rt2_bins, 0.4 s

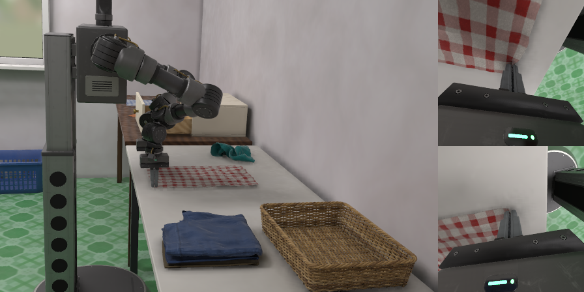R 249 -102 13, 3 0 -100, -100 0 -3, 2. L 250 149 13, 3 0 -100, -100 0 -3, 2. Base. Camera 48 -2016 666, 22 94 -24, 97 -22 6

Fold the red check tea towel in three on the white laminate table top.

0 138 128 140 128 126 128 247 138 128 140 127 126 128 247 128 128 128
